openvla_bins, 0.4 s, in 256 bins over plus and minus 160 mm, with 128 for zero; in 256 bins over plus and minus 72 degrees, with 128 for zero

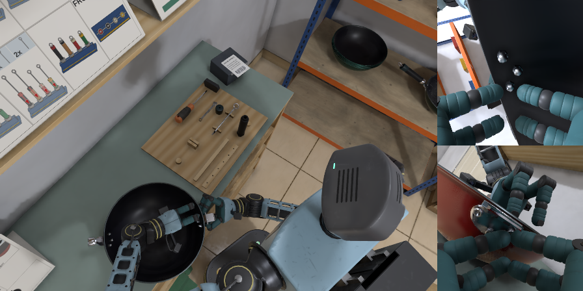R -72 224 1037, -90 4 -43, 2 -99 -13, 0, tips 19 -7 109, 19 8 109, -19 5 109, -19 -7 116. L -73 209 1022, 76 -25 60, -51 33 79, 12, tips 19 14 109, 19 -14 110, -19 -14 109, -19 13 109. Base. Camera 1090, 9 -46 -88

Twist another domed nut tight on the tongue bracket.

128 128 128 128 128 128 0 128 128 128 128 128 128 128 128 128 128 128 128 125 139 135 55 132 85 27 128 128 128 128 128 128 128 128 128 128 128 128 128 128 128
